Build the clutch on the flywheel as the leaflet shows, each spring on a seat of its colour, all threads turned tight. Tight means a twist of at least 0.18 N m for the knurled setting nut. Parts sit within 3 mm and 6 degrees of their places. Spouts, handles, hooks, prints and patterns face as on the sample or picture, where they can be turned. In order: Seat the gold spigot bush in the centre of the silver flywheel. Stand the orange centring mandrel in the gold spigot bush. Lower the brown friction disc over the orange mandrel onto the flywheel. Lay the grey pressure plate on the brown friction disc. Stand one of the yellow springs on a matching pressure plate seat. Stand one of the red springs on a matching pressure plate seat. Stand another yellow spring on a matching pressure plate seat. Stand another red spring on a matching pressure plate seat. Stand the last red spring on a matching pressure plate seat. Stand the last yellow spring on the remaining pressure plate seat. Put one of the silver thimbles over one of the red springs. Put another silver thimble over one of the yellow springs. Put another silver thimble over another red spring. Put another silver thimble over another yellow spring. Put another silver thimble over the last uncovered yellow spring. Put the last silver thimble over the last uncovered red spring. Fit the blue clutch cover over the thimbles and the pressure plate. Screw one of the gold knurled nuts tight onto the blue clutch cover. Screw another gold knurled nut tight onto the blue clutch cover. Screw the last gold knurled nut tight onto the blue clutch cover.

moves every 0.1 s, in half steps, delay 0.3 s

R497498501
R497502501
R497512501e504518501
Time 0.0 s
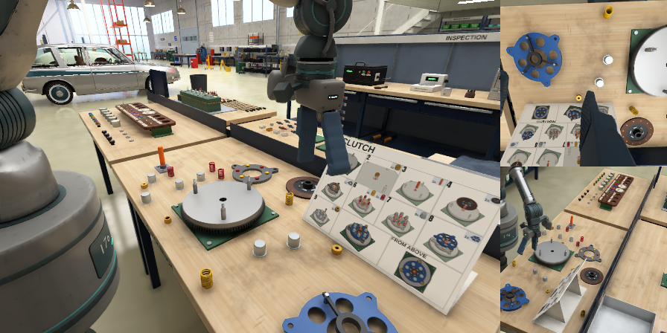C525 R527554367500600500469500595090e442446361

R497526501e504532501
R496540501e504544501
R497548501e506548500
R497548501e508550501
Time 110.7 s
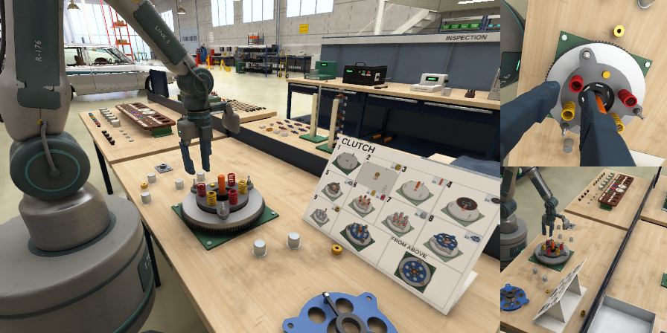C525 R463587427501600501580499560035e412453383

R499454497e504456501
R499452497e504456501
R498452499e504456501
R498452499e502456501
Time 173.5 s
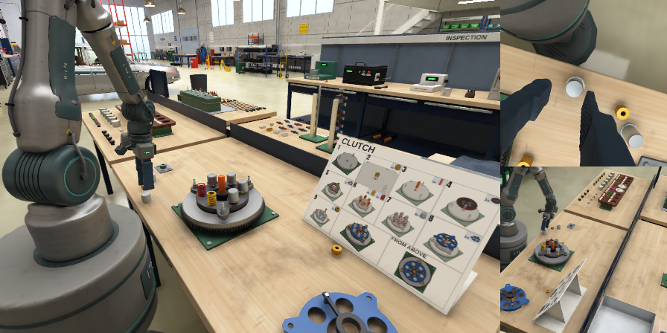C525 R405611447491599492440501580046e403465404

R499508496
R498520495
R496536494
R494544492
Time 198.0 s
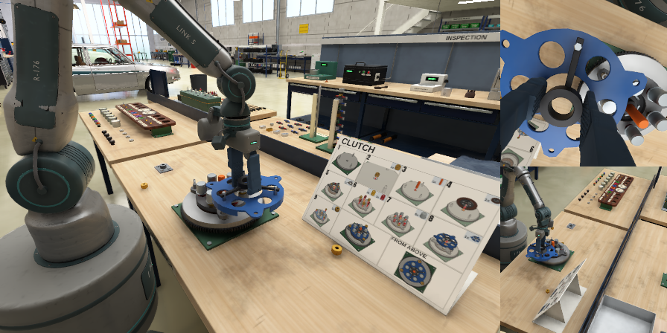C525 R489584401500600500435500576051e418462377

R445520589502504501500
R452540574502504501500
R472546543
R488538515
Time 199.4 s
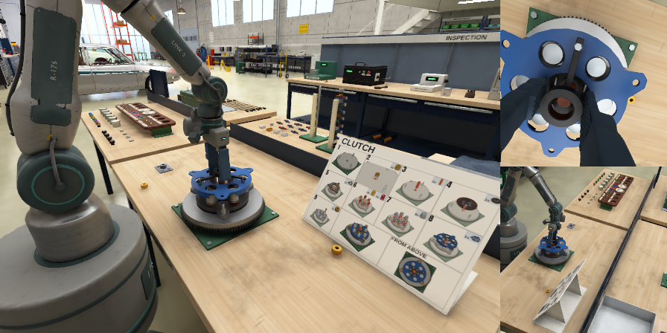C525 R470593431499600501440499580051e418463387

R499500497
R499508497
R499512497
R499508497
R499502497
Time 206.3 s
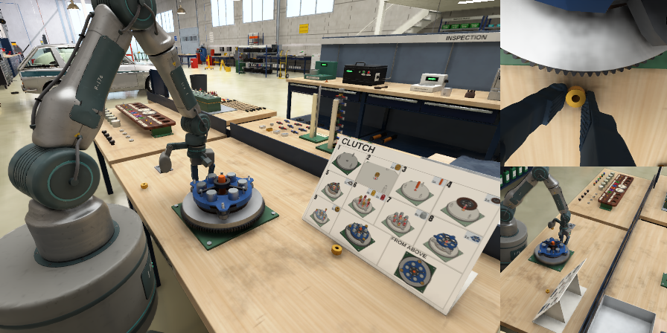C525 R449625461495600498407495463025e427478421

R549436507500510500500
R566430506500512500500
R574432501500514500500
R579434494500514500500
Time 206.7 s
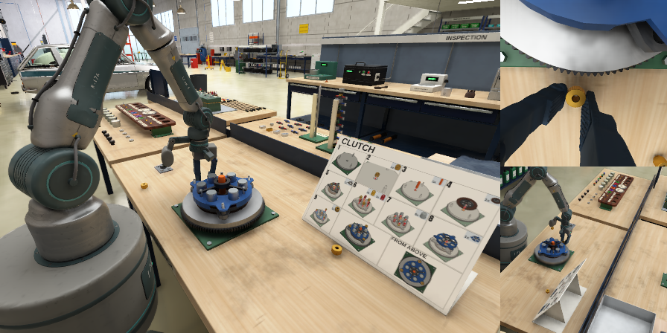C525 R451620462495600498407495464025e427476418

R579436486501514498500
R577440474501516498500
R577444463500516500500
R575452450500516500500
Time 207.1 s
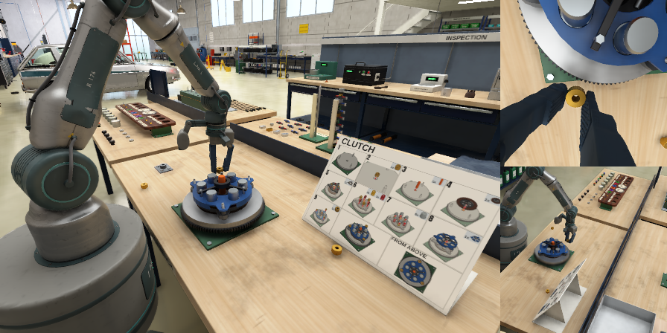C525 R468604462494600499404494474025e429474411

R570462440498516499500
R561486435498516499500
R550508437498514499500
R530524458
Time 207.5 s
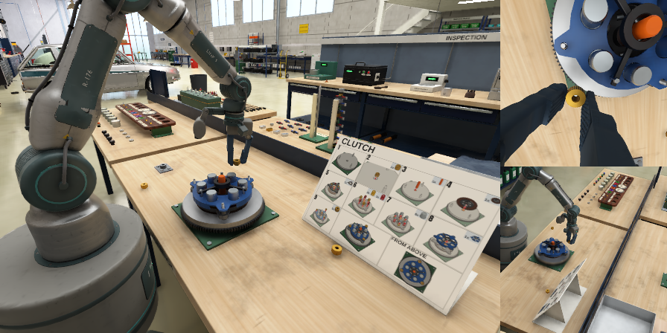C525 R484594454493600500401493485025e433472404

R511526481
R499518496501500498500
hold
hold
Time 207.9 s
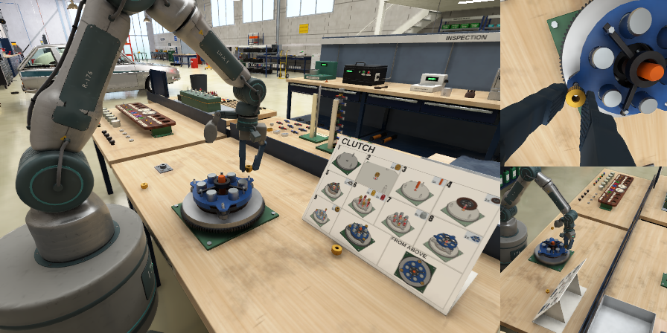C525 R493596444493600500400493493025e437472399

hold
R498506499
R498512499
R499516497
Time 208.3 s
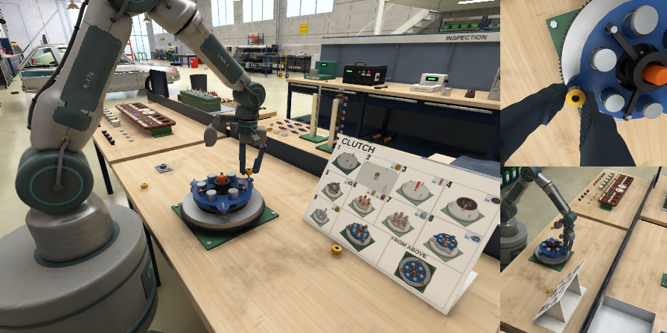C525 R493598444494600501400494493025e438473400

R499512497
R499508497
hold
hold
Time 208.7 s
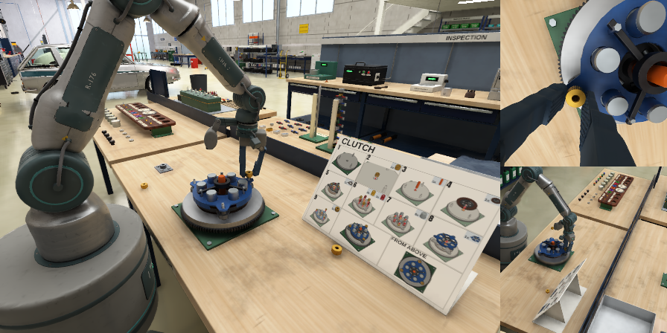C525 R493601444494600501400494493025e439474401

R501498503500532500500
R504500506500566500500
R508500507500594500500
R510500508500606500500
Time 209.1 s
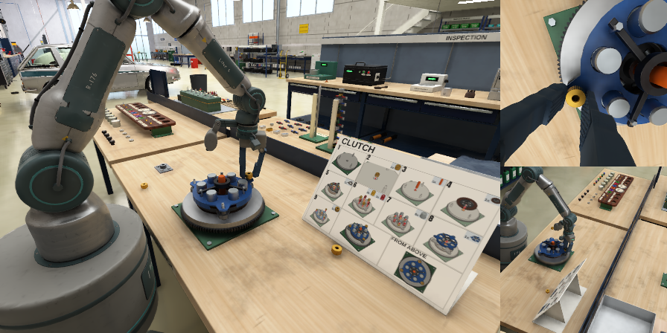C525 R493601444494600501400494495025e440474401

R511500506501602498500
R509500503501582498510
R504500501503548499500
R500498500500518500500
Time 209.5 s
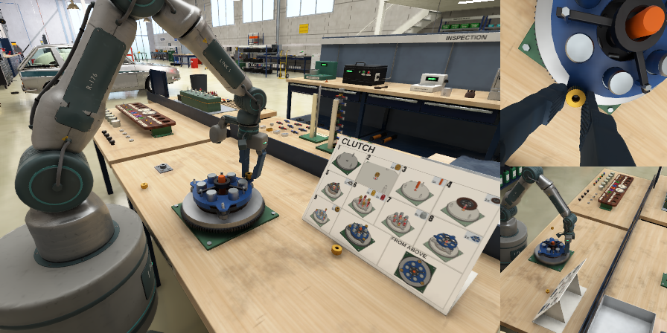C525 R495601445495600503414494551025e441474401

R495496502495502496500
R490494505490500492500
R477496494492500493492
R471498479
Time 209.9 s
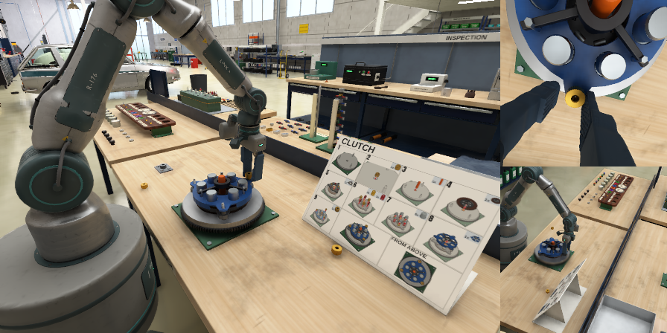C525 R496602446497600505441494580035e440474401

R481498474
R497496484
R515498499
R528498512
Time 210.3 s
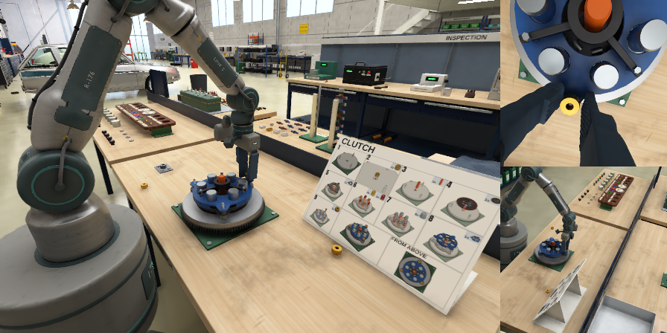C525 R492602444501600500441500580028e437473401

R535498521
R532498522
R515498518
R498498512
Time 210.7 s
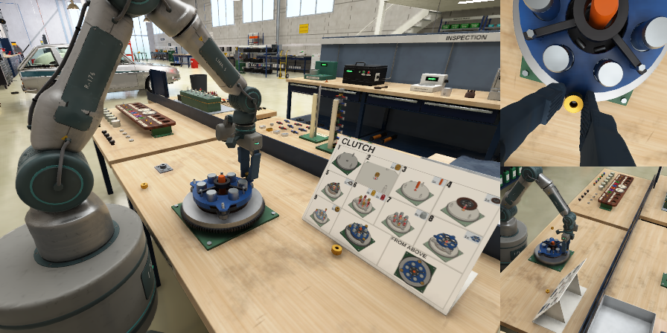C525 R495601445500600500440500580027e438473401

R479498499
R467498484
R460498475
R462498476
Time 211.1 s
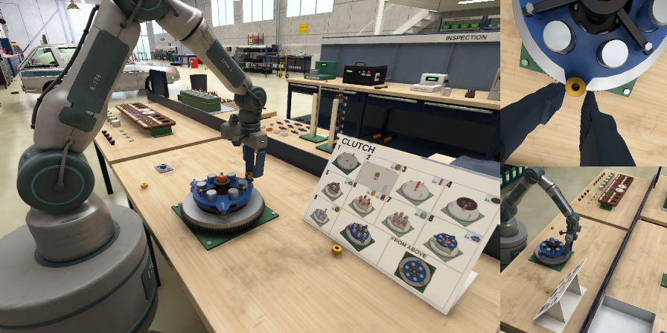C525 R498602449500600500440500580027e441476404

R479498480
R497498484
R515498499
R527498514
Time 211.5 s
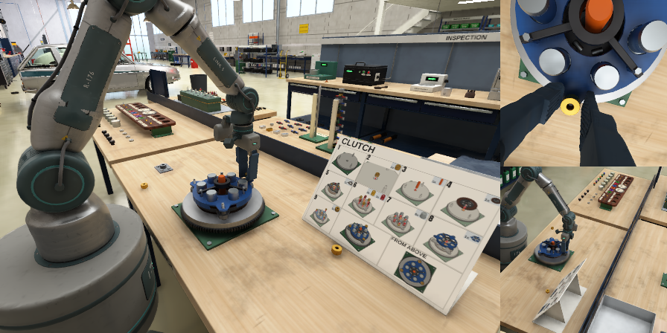C525 R492602444501600500440500580028e437473401

R535498521
R532498522
R515498518
R495498513
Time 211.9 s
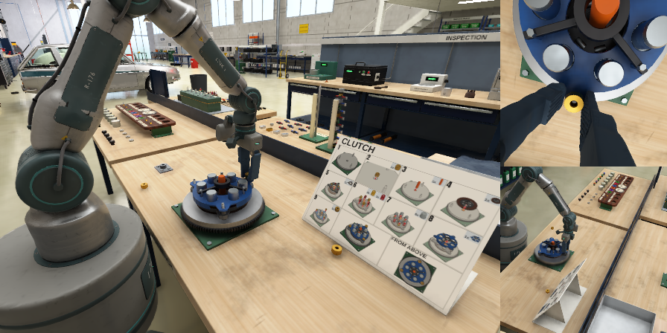C525 R494602445500600500440500580027e438474401

R477498498
R469498485
R460498475
R462498476
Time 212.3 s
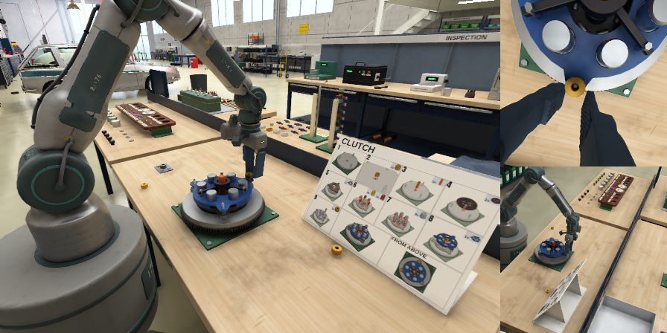C525 R498602449500600500440500580028e441476404

R479496480
R497498484
R515498499
R528498512
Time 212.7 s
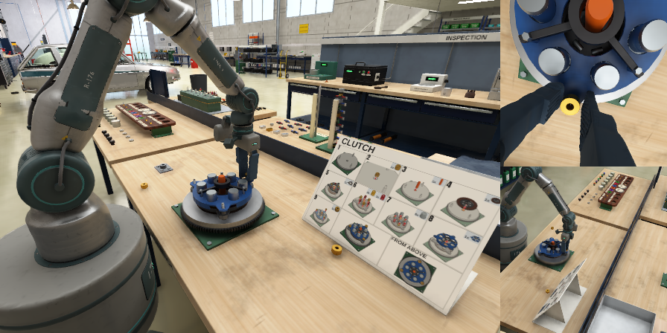C525 R492602444501600501440500580028e437473401

R533498520
R532498522
R517498519
R495498513
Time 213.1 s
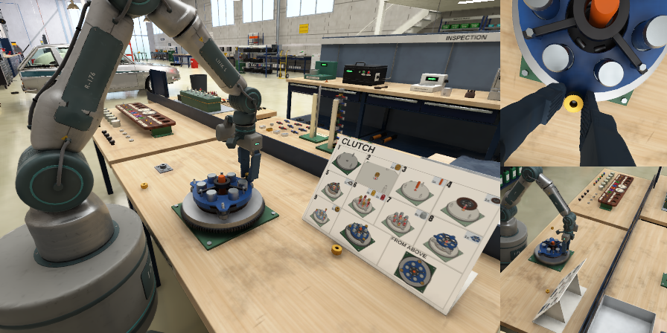C525 R495602445500600500440500580027e439474401

R477498498
R467498484
R460498475
R462498476
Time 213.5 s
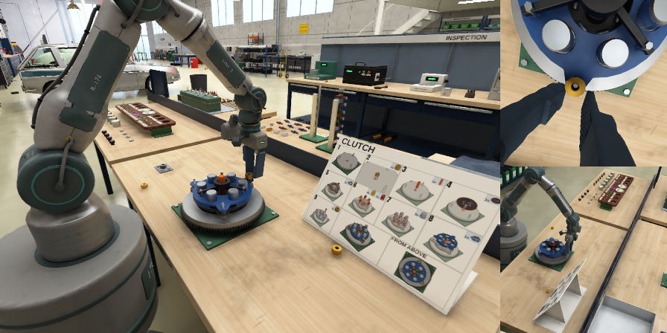C525 R498602449500600500440500580027e441476404

R478498479
R497498484
R515498499
R528498512
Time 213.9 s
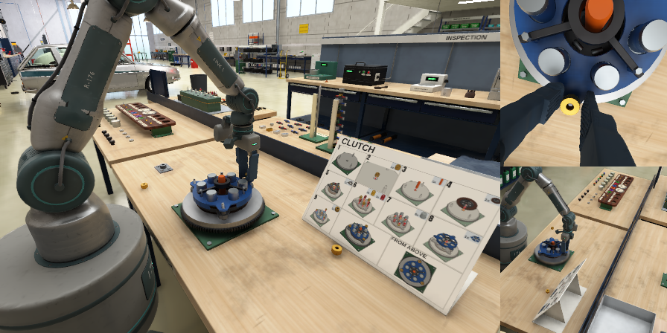C525 R493602445501600501440500580029e437473401

R535500521
R532498522
R515498518
R496498511
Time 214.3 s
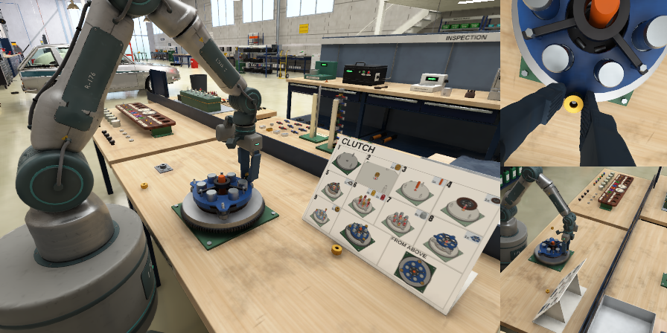C525 R495602445500600500440500580027e439474402

R477498498
R467496486
R462498476
R464498477
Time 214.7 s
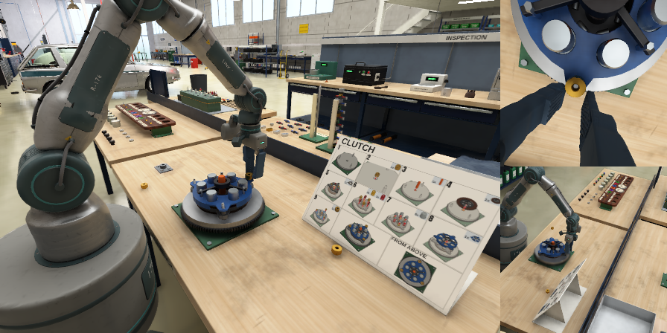C525 R498602449500600500440500580028e441476404

R478498479
R497498484
R515498499
R527498514
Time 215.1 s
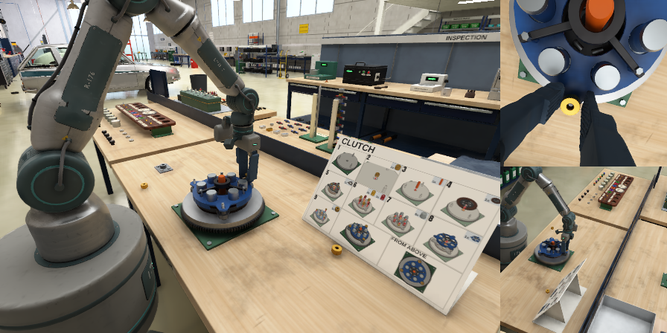C525 R492602444501600501440500580029e437473401

R533498520
R533498520
R515498518
R495498513
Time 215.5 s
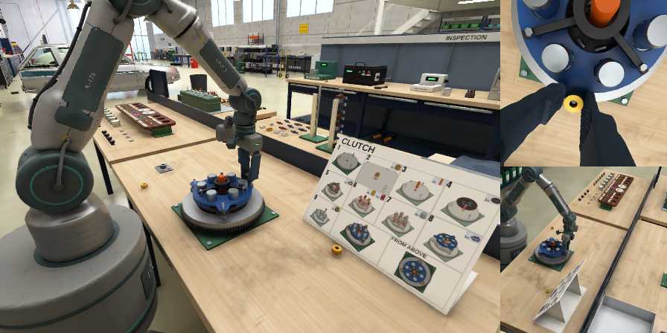C525 R495602445500600500440500580027e439474402

R477498500
R469498485
R461498473
R462498476
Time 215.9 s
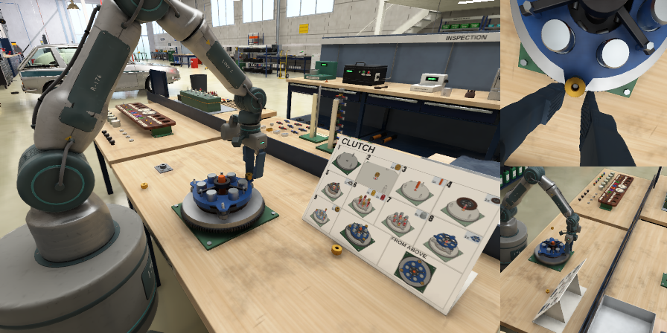C525 R498602449500600500440500580027e441476404

R473498486
hold
R493498502
hold
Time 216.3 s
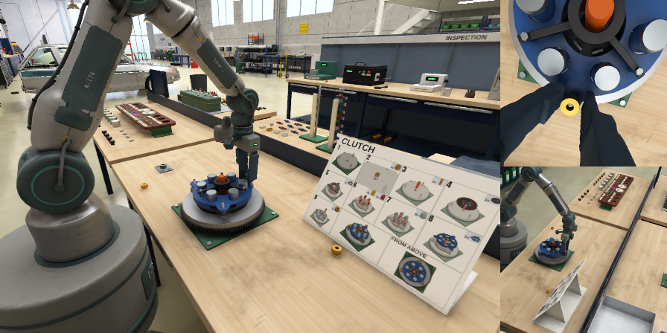C525 R493602445501600501440500580029e437473401

R496498501
R499496496
R505494491
R517494500
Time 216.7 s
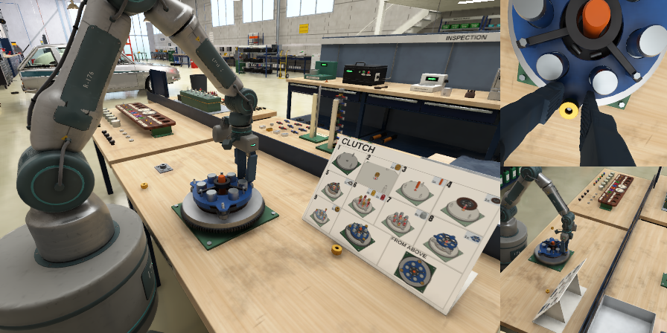C525 R492602444501600500441500580029e437473401

R528496512
R533498520
R532498522500500500500
R517498519
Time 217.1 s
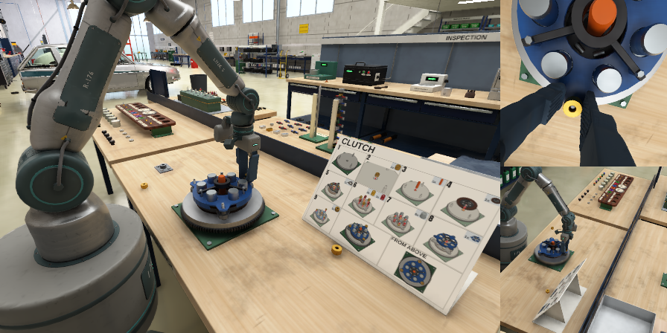C525 R493602444500600500440500580027e438473401

R498496512
R477496498
R467496484
R460498475
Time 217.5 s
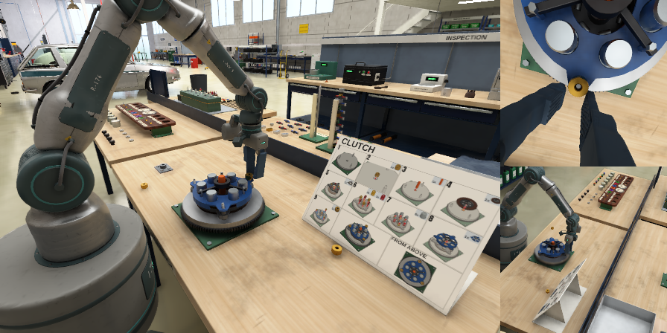C525 R499602448500600500440500580027e441476404

R462498476
R479498480
R499498485
R515498499
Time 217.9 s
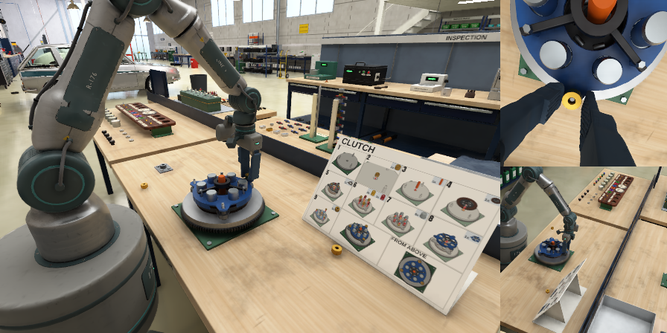C525 R493602445500600500440500580029e438474402

R528498512
R534500518
R533498520
R517498519
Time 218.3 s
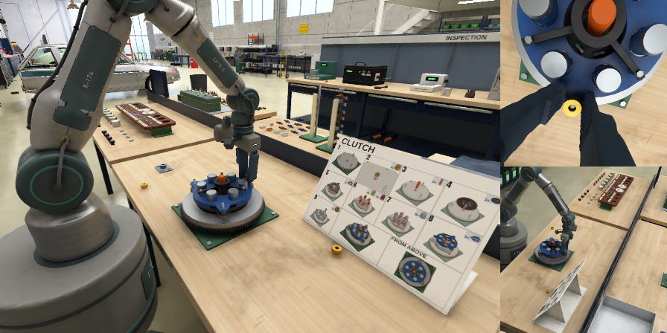C525 R494602444500600500440500580027e438473401

R497498514
R477498500
R467496484
R461498473
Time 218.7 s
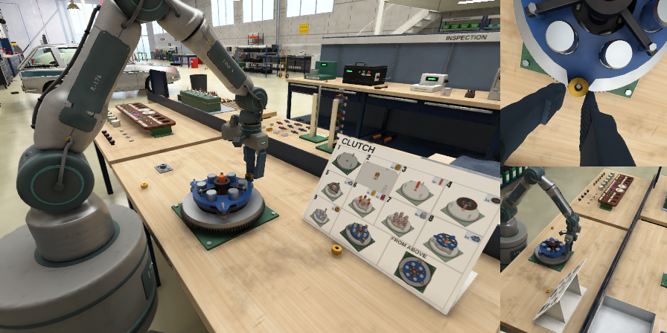C525 R499602448500600500440500580027e441476404

R463498474
R479498480
R496498486
R517498500
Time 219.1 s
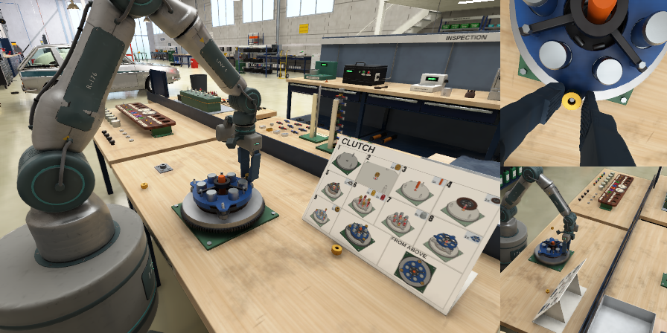C525 R494602446500600500440500580028e438474402

R528498512
R536498519
R531498521
R515498518
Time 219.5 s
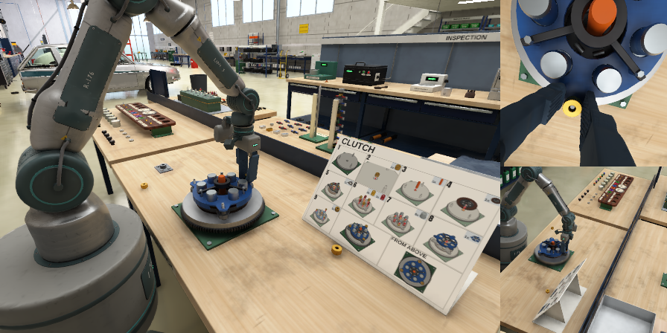C525 R494602444500600500440500580027e438473401

R498496512
R477496498
R467496484
R460498475
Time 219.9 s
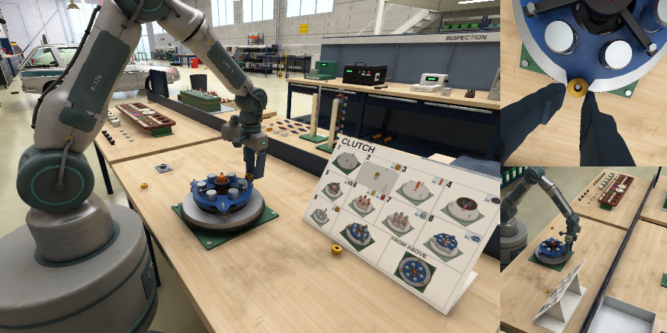C525 R499603448500600500440500580027e442476404

R464498477
R479498480
R497498484
R513498498
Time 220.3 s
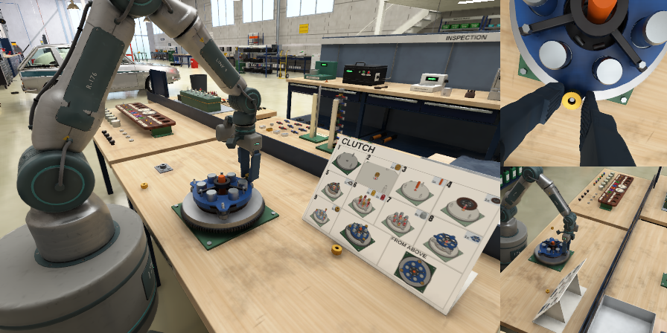C525 R494602446501600500440500580029e438474402

R528498512
R535500521
R535500521
R523498512
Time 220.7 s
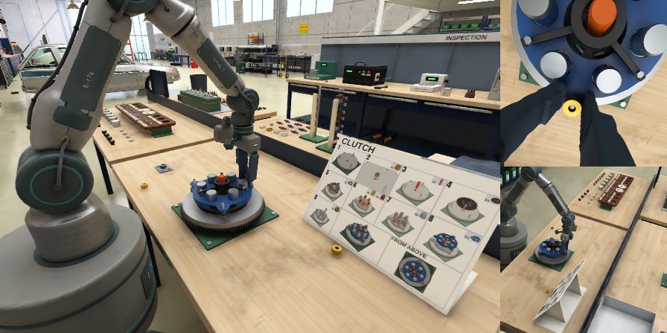C525 R493602444500600500440500580027e438473401

hold
hold
hold
R494498504
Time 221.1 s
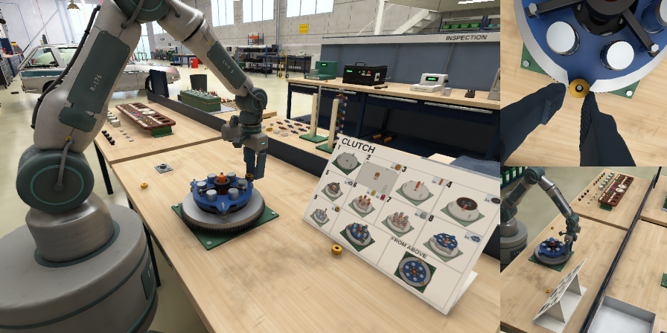C525 R499603448500600500440500580027e442476404

R488498509
R477498498
R469496485
R460498475
